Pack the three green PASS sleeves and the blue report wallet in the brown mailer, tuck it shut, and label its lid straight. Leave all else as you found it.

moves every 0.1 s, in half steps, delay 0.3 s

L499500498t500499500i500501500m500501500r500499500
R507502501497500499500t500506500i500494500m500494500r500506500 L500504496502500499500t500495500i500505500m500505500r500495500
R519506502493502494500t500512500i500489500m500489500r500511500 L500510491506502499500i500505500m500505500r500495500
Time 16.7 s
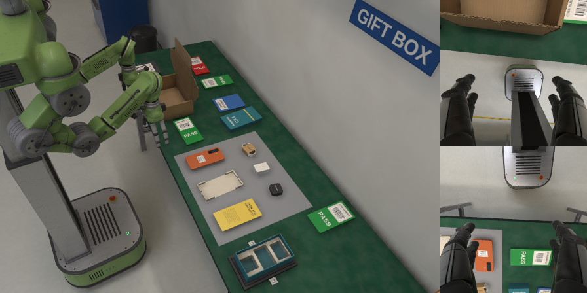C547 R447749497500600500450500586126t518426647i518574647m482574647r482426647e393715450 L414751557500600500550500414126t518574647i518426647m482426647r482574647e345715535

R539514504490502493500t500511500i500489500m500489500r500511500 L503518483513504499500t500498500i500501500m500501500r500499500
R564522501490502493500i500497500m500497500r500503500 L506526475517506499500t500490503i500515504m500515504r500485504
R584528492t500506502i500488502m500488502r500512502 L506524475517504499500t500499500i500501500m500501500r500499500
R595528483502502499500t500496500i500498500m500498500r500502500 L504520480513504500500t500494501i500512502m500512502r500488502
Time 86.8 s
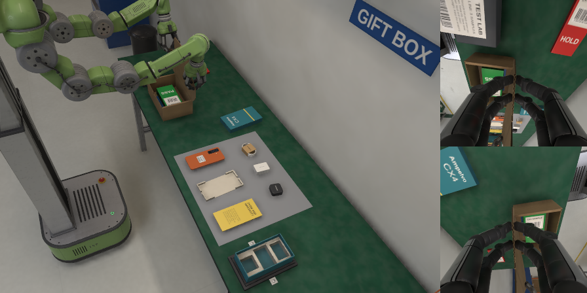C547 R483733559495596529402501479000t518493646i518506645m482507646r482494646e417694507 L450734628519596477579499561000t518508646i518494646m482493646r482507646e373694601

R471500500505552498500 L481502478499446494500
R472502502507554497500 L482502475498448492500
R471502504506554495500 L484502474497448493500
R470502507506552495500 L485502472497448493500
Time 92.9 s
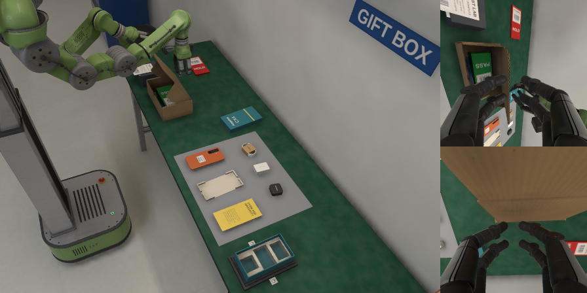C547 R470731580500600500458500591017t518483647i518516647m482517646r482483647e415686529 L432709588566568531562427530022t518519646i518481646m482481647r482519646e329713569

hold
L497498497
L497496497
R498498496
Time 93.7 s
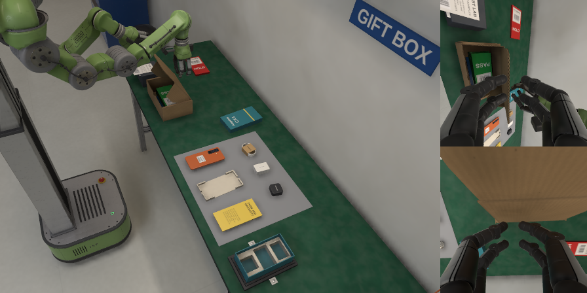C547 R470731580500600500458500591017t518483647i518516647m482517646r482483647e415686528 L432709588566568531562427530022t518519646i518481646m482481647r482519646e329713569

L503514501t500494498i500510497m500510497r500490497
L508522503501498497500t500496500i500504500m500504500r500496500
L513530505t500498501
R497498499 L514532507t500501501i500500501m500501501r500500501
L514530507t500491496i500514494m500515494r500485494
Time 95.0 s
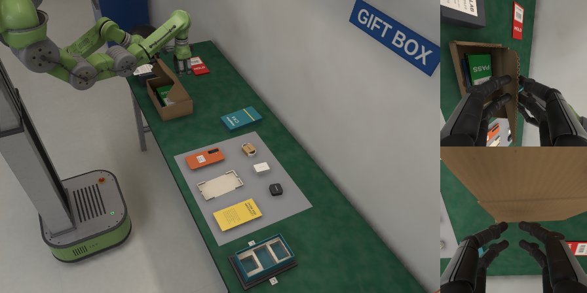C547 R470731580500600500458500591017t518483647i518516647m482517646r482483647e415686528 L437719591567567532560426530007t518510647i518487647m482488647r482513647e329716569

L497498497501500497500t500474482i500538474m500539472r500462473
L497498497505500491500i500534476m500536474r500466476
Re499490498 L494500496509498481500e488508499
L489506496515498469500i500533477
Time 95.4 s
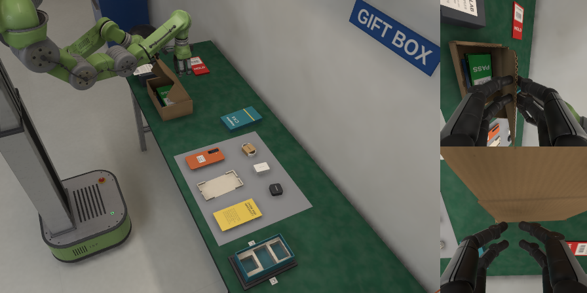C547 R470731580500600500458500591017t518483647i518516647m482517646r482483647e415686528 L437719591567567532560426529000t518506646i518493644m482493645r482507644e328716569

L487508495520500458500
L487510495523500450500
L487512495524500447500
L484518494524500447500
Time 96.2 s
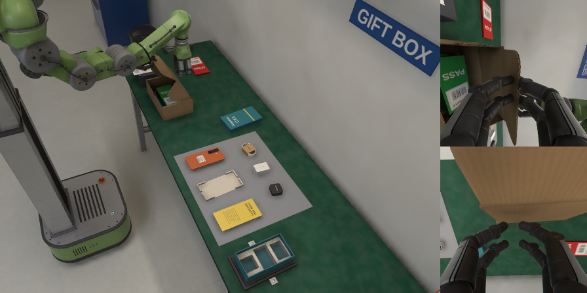C547 R470731580500600500458500591017t518483647i518516647m482517646r482483647e415685528 L433723590588516545514401507000t518507646i518494644m482494645r482508645e301726572

L486538489511502475500
L490540493509500481500
L498542495508500483500
L504542500507500486500i500531479m500534476
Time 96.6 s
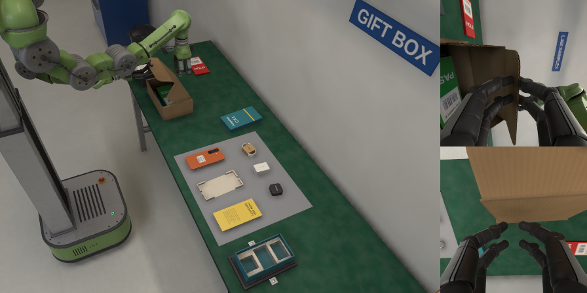C547 R469731580500600500458500591017t518483647i518516647m482517646r482483647e415685528 L430730588589491544492400496000t518507645i518494644m482494644r482507645e298728574

L512540501506500489500
L515536504504500489500
L518530505503500492500t500475484i500532478m500535475r500467477
L516526506504500494500
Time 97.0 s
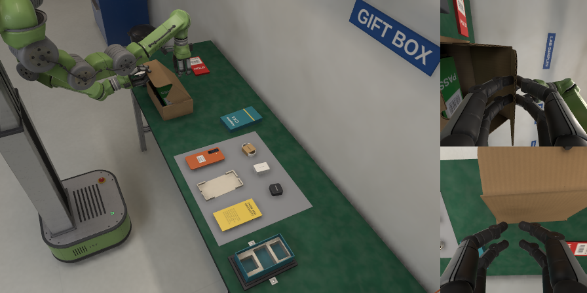C547 R469731580500600500458500591017t518483647i518516647m482517646r482483647e415685528 L428737587588479543481402491000t518506645i518494644m482494644r482506644e301730573

L513522505502500495500i500534476m500536473
L511516504500500496500
L508512503
hold
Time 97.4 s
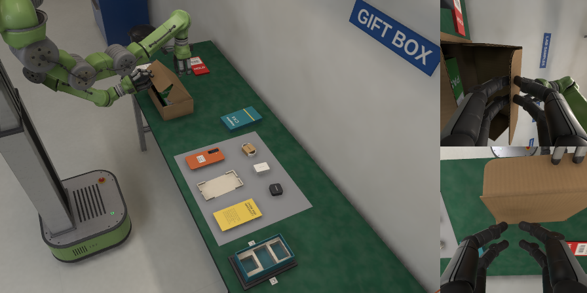C547 R469731580500600500458500591017t518483647i518516647m482517646r482483647e415685528 L431744588586470542473405486000t518505644i518493645m482493646r482505643e309732571

hold
L504504500t500477485i500535475m500538472r500468478
hold
Lt500484491i500525485m500527483r500478487
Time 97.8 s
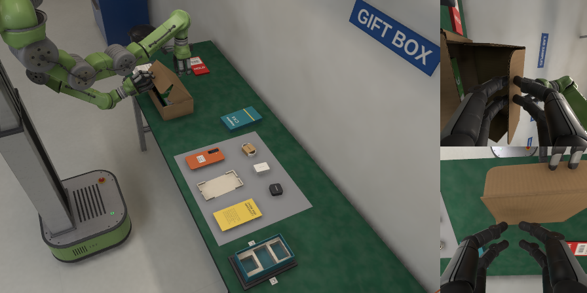C547 R469731580500600500458500591017t518483647i518516647m482517646r482483647e415685528 L432745589585467541471405486000t518505644i518493645m482492646r482506643e310732571

R498500496 L504506500498500505500t500496498i500506497m500507497r500494498
R497502497500498500500 L504508500497498508500t500501500i500499500m500499500r500501500
R492504497 L503508501494498511500t500501500i500499500m500499500r500501500
R488504499500496500500 L501510502491498515500
R486506498 L498512501489498520500i500500499m500500499
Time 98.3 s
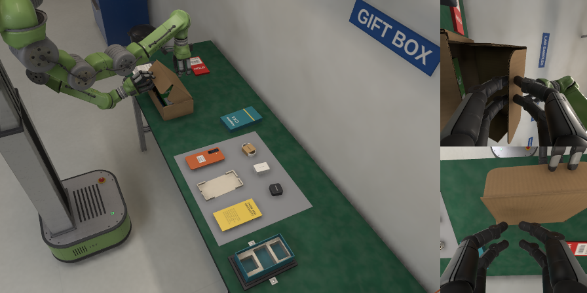C547 R469731580500600499457500590017t518483647i518516647m482517646r482483647e415686528 L433746589586470542473405487000t518507644i518491646m482491647r482507644e310732571

R485508496 L496512502487498526500t500504500i500495500m500494499r500504500
R484508494 L496512502485498531500t500510501i500490500m500489499r500511502
R483510492 L496514500482498537500t500507501i500494500m500493500r500507502
R483510492 L496512500479498540500t500510500i500492500m500493500r500511501
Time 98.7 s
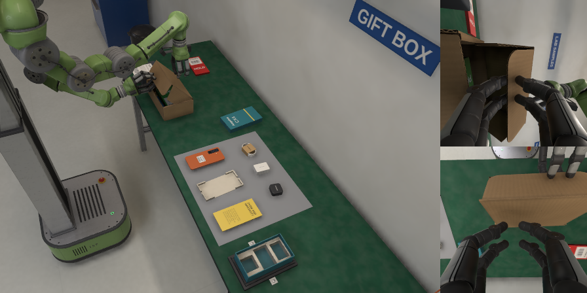C547 R466733580500600499456500590017t518483647i518516647m482517646r482483647e413688528 L433749589588485544486401493007t518511645i518488646m482488647r482511644e306731572

R482512490 L493508499478500543500t500508500i500496500r500509501
R482514489 L493508499478500548500m500498500r500507500
R480518489 L494510496477500550500r500505501
R480518489 L494512496476500548500t500497500r500497500
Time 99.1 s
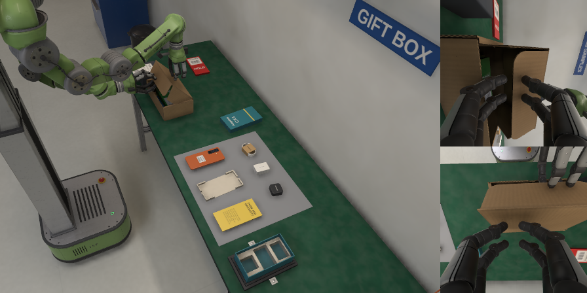C547 R463735578500600500456500590017t518483647i518516647m482517646r482483647e410690526 L432752589588512545511401506026t518522646i518480646m482480646r482524646e302729572

R477524488 L493512494479500545500r500496500
R477526488i500501500 L493512494484500536500r500496500
R480526489 L493514494487500526500t500501500
R480526489 L496510495491500515500t500493498i500513496m500513496r500488497
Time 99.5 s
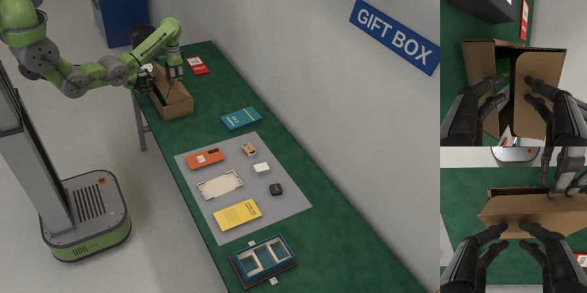C547 R459739576500600500456500590017t518483647i518516647m482517646r482483647e406696523 L430755588576552539546414524029t518523646i518478646m482478646r482526646e305726571

R480528489 L497506497495500509500t500486495i500524491m500524491r500479492
R481530491 L492502497t500486496i500523491m500523491r500479492
R483528492i500501500 L484500494t500509504i500490504m500490504r500508504
R486526493 L473496488t500513505i500482506m500482506r500514506
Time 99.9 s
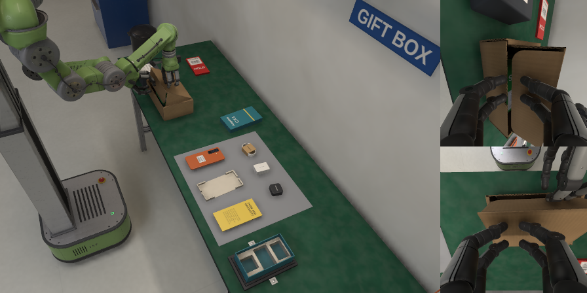C547 R455744574500600499456501590017t518483647i518517646m482517646r482483647e403700520 L428758587569563534557423529005t518511642i518490643m482490643r482512643e308726570

R489524494t501499500 L463494486t500509504i500485505m500486505r500511505
R489524494 L456494491503500497500i500494502
R489526494i500501501 L453492499503500492500
R490528493502500499500 L455492507504500489500
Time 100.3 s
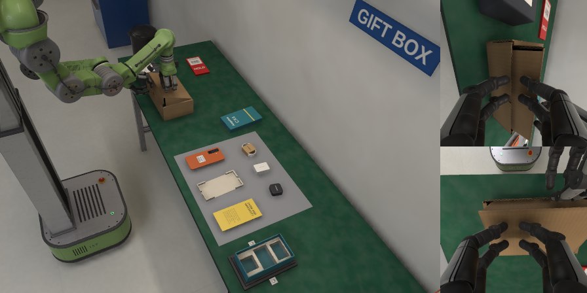C547 R453750573500600499456501590018t518483647i518517646m482517646r482483647e401704519 L423758584569564534557423529023t518520646i518481646m482481646r482519646e303725571

R491530495 L457494517506500489500
R493528494 L460494529508498488500
R496524495t499500500 L463496535507498486500
R497520497 L468498536507500486500
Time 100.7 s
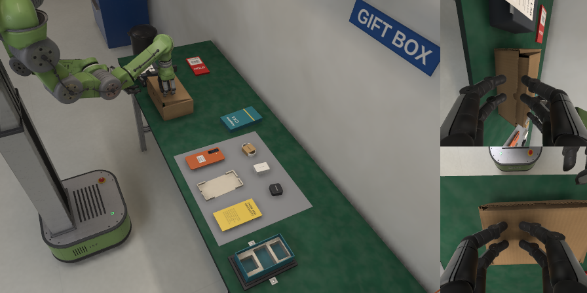C547 R451755572500600500455500589018t519483647i518517647m482517646r482483647e399707517 L415756585572559536553419527024t518520647i518480647m482480647r482520647e294723573

R497512499 L474498534506500489500
R497508499 L480496524505500491500
L487498515
Ri500500499
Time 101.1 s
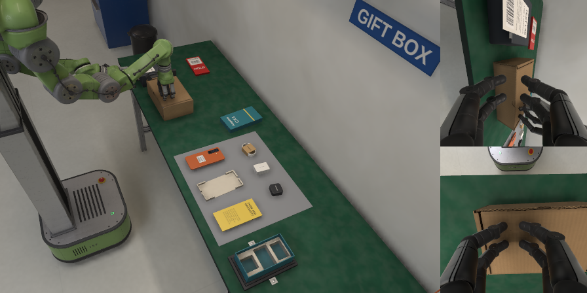C547 R450760572500600500456500590019t518483647i518517647m482517646r482483647e398709516 L407755594578549539544413523024t518520647i518480647m482480647r482520647e281719569

hold
hold
Rm500501501
hold
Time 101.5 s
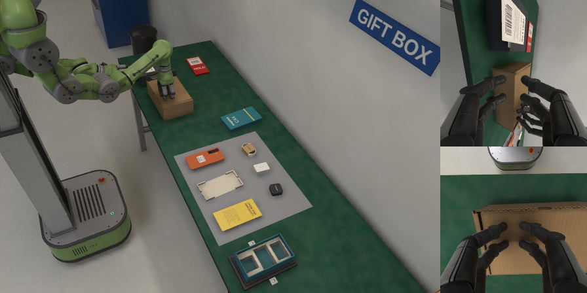C547 R450760572501600500456500590019t518483647i518517646m482517646r482483646e398710516 L405755596579547539542412522024t518520647i518480647m482480647r482520647e279718567

L501500502
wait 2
R498498496 L508500498504500505500i500501500m500501500r500499500
R498488496 L520498500510500513500
R500476500 L535496504513502523500
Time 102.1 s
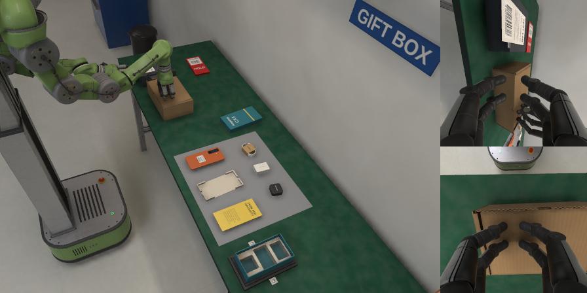C547 R450760572501600500456500590019t518483647i518517646m482516646r482483646e398710516 L405755596579547539542412522024t518520647i518480647m482480647r482520647e280718567

R500468500 L545494506512500532500t500499500
R499472498 L543492518506496537500
R499478498 L535490533497494537500
L511488552486492533500
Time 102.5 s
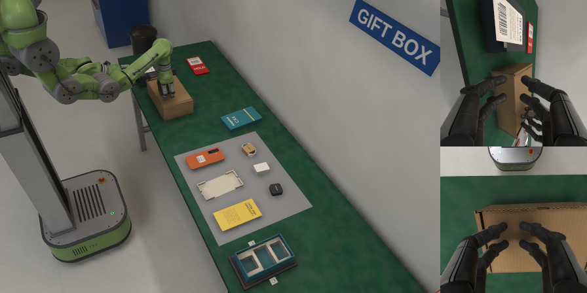C547 R450758572500600500455500590019t518483647i518517646m482517647r482483647e398709516 L410755597574552542550415516023t518520647i518481647m482481647r482519647e286720568

L486488570479490527500
R497498497 L461492577477494522500
L441496578477498517500
L431500565480504514500
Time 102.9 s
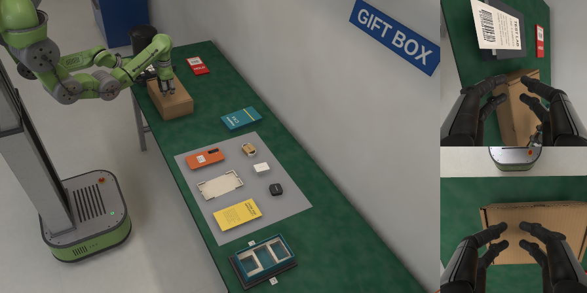C547 R450754572500600500455500590019t518483647i518517646m482517647r482483647e398707517 L415754607555573542571433522022t518519647i518481647m482481647r482519647e308723566

L429502548483508512500e512504488
L442504527486508508500e508508490
L461502511491506504500
L481502502
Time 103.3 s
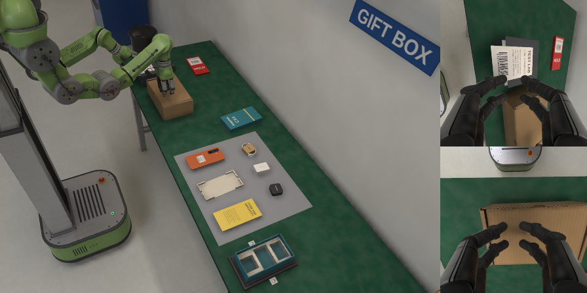C547 R450753572500600500455500590019t518483647i518517646m482517647r482483647e398707517 L402754622546584528578447532022t518519647i518481647m482481647r482519647e312722563

L493500499
hold
hold
B500499500
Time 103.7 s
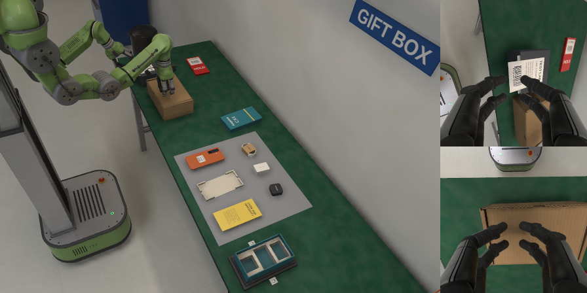C547 R450753572500600500455500590019t518483647i518517646m482517647r482483647e398708517 L395755624545587521581451532022t518519647i518481647m482481647r482519647e312722562

B499493500
B497480499
B495466499
B494455499
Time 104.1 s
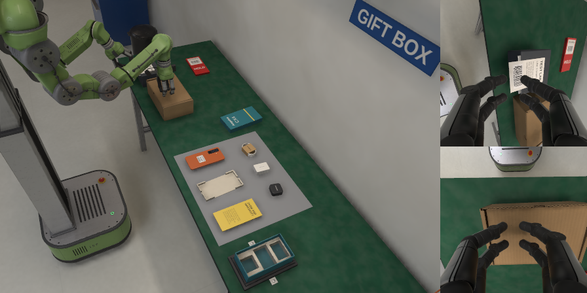C547 R450753571500600500455500590019t518483647i518517646m482517647r482483647e399708516 L395755624545587521581451532022t518519647i518481647m482481647r482519647e312722561

B493448499
L501498493501500502500 B492443499
B491443499
B492447499
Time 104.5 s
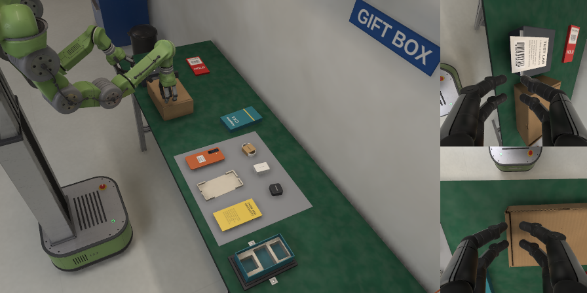C547 R455753556500600500456500590019t518483647i518517646m482517647r482483647e402708503 L400755609545587521581451532022t518519647i518481647m482481647r482519647e316722549

B494455499
B495466499
B497479499
B499492500
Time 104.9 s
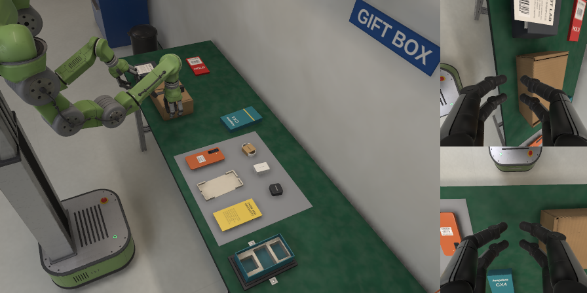C547 R464753529500600500456500590019t518483647i518517646m482517647r482483647e412708476 L409754582544587521582451531022t518519647i518481647m482481647r482519647e326722521

hold
hold
hold
hold
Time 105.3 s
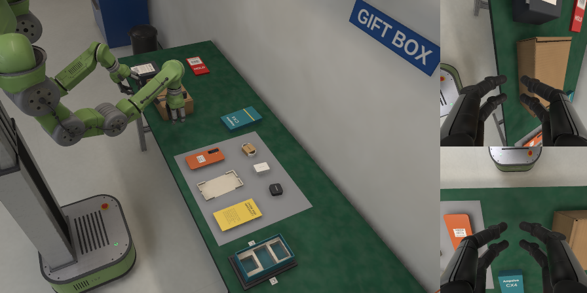C547 R466753524500600500456500590019t518483647i518517646m482517647r482483647e413708470 L411755577544587521582451531022t518519647i518481647m482481647r482519647e328722516

hold
hold
L499498498
hold
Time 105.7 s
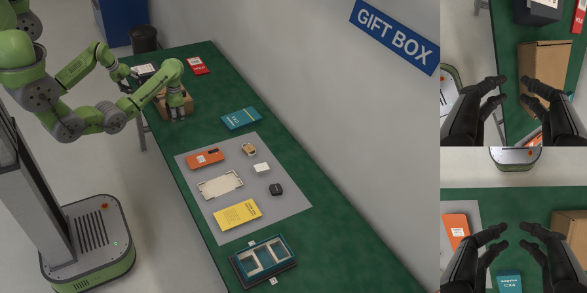C547 R465753525500600500456500590019t518483647i518517646m482517647r482483647e413708470 L411755578544587521582451531022t518519647i518481647m482481647r482519647e327722516

hold
hold
Re500498500 Le503514503
hold
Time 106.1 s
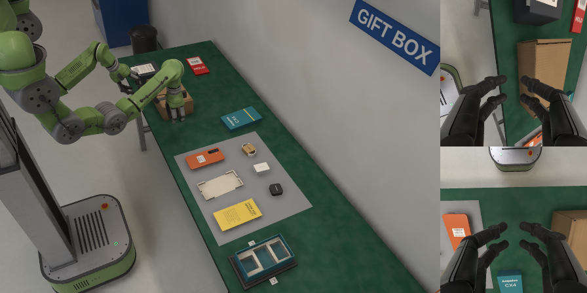C547 R465753525500600500456500590019t518483647i518517646m482517647r482483647e413708470 L411755578544587521582451531022t518519647i518481647m482481647r482519647e327722516

hold
hold
hold
hold
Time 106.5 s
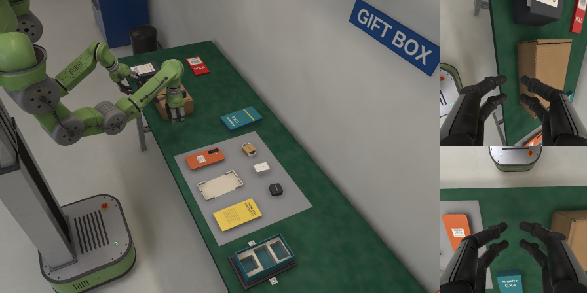C547 R465753525500600500456500590019t518483647i518517646m482517647r482483647e413708470 L411755578544587521581451531022t518519647i518481647m482481647r482519647e328724516

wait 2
L507496506505494496500
L516492517514488492500
L529488531522482486500
L540486543529476476500
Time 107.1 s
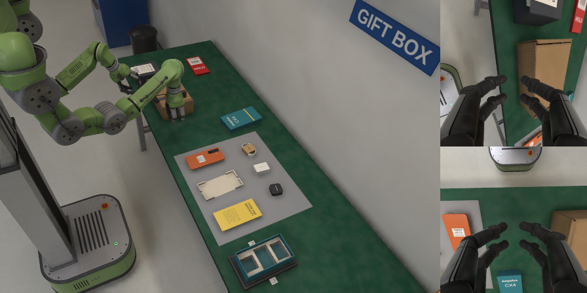C547 R465753525500600500456500590019t518483647i518517646m482517647r482483647e413708470 L411755579545587523580450532022t518519647i518481647m482481647r482519647e328724517

L540486550534474469500
L535486552536474464500
L524488553536478459500
L513492551536482459500
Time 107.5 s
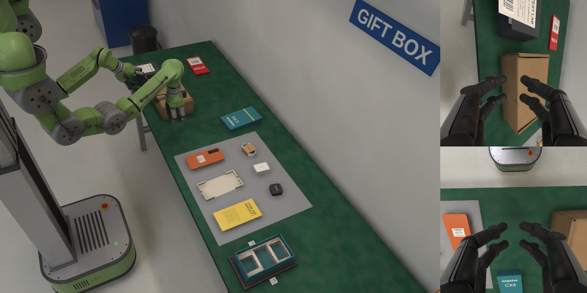C547 R465753525500600500456500590019t518483647i518517646m482517647r482483647e413707470 L419752589551572547566432532022t518519647i518481647m482481647r482519647e326727517

L499494551535488460500
L488496550533494461500
L475500547530498464500
L467504539528502470500
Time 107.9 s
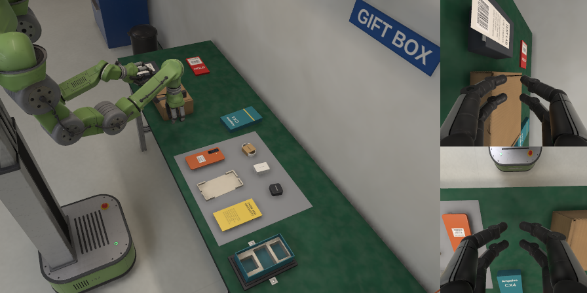C547 R465753525500600500456500590019t518483647i518517646m482517647r482483647e413708470 L423749601559541569539410519022t518519647i518481647m482481647r482519647e322729514

L474504525519504480500
L480502514510504489500
L478500514507500492500
L475500518507496492500
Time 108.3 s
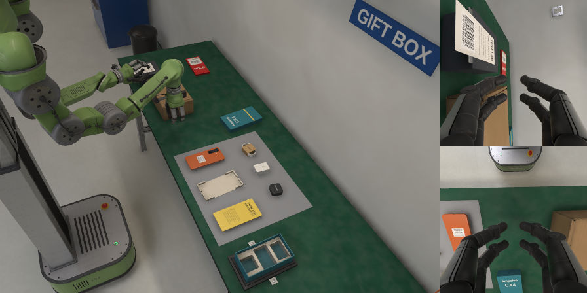C547 R465753525500600500456500590019t518483647i518517646m482517647r482483647e413708470 L419749609566514574520402501022t518519647i518481647m482481647r482519647e322730510

L480500514508498494500
L482496513507504497500
L469498519507510497500
Re503510501 L452500524508514498500e527474492
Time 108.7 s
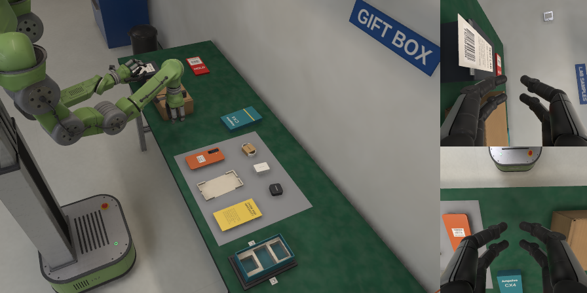C547 R465753525500600500456500590019t518483647i518517646m482517647r482483647e413708470 L415749612566506575514401495022t518519647i518481647m482481647r482519647e323730509

L438508524505518502500
L436510525501520506500
L440522523492524510500
L445534519483526510500
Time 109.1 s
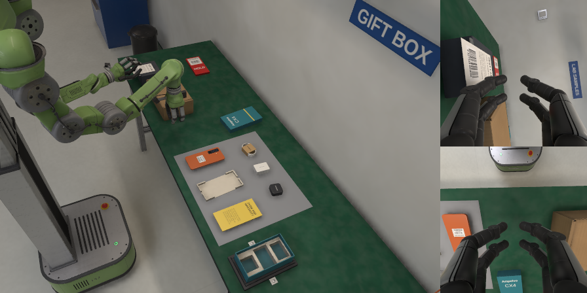C547 R465754525500600500456500590019t518483647i518517646m482517647r482483647e413708470 L405749617573502568513402489022t518519647i518481647m482481647r482519647e329724508

L448544517476526505500
L456548515474524501500
L469540510477518497500
L481526506483512497500
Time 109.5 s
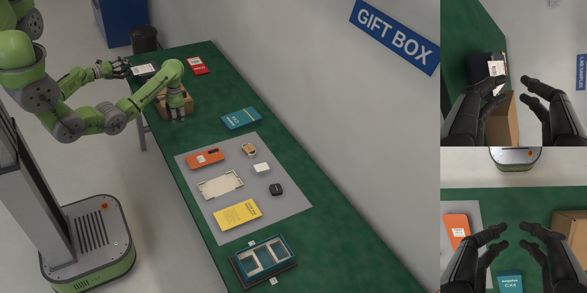C547 R465753525500600500456500590019t518483647i518517646m482517647r482483647e413708470 L394755621583512555517402495022t518519647i518481647m482481647r482519647e334723512

L492512502
hold
hold
hold
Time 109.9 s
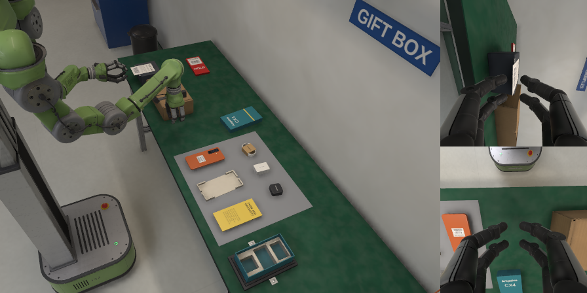C547 R465753525500600500456500590019t518483647i518517646m482517647r482483647e413708470 L388764623589517542515401508022t518519647i518481647m482481647r482519647e336724525

hold
L505500502i500501500
L513500505t500496500i500503500m500503500r500497500
L523502507t500497499i500503499m500503499r500496499
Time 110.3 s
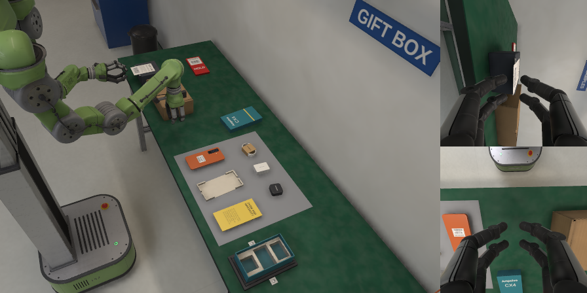C547 R465753525500600500456500590019t518483647i518517646m482517647r482483647e413708470 L389764623589517542516402507022t518519647i518481647m482481647r482519647e336724525

L529504511t500492497i500511496m500512496r500488496
L532504512t500499500i500501500m500501500r500499500
L529504511t500496499i500506498m500505498r500494498
L521504508t500501501i500498502m500498502r500502502
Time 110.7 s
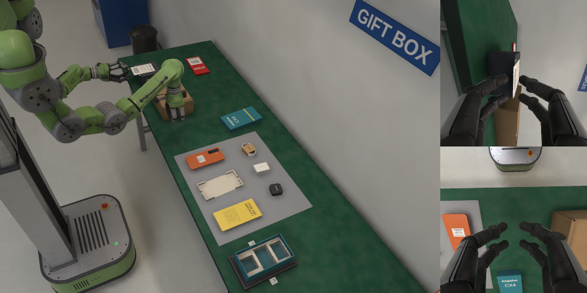C547 R465753525500600500456500590019t518483647i518517646m482517647r482483647e413708470 L393765625589517542516402507013t518514646i518486645m482486645r482514646e336724527

L512500503t500497501i500502502m500502502r500498502
Li500501502m500501502r500498502
L501498497t500496500i500504500m500504500r500495500
L499498498t500495500i500506500m500506500r500494500
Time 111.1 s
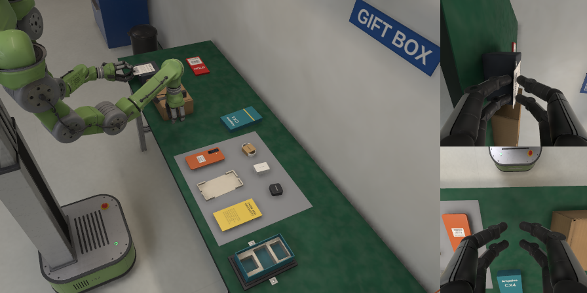C547 R465753525500600500456500590019t518483647i518517646m482517647r482483647e413708470 L399766627589517542516402507009t518512646i518487646m482487646r482512646e336725530

Lt500495500r500494500
Lt501500500i500505500m500505500r500499499
Lt500494497i500509496m500508496r500490495
R501498497500494500500 L499496498t500488493i500517490m500517490r500481489
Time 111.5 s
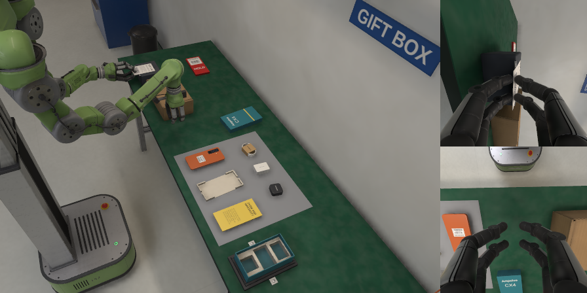C547 R465753525500600500456500590019t518483647i518517646m482517647r482483647e413708470 L399766627589517542516402507000t518507647i518492647m482493647r482508648e336725530

R503496497500484500500 L499490498t500483490i500521486m500522486r500474485
R505494496500472500500 L497480497t500484491i500520488m500520488
R504492494500458500500 L497468497501500497500t500485492
R506492493500456500500 L496454495504500494500r500477487
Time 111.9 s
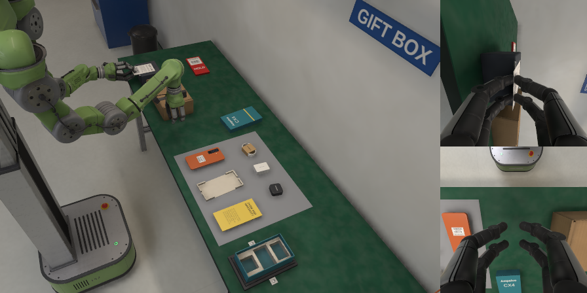C547 R466753525500600500451500587019t518483647i518517646m482517647r482483647e413708470 L399765627589518542516402508000t518506646i518495646m482495646r482506646e336725530

R505494496502464499500 L495444494507500492500
R503498497500478500500 L501438493514502498500
R501498497500490500500 L513440490524506509500
L523442487535510524500
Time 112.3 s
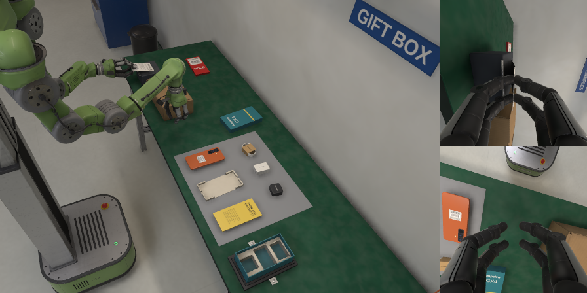C547 R467752524500600500430500571019t518483647i518517646m482517647r482483647e414706470 L398758627589515543513401506000t519506645i518495645m482495645r482505646e336724528

L528448485541514536500
L533454481544518544500
L532458479546520547500
L531462477545524550500
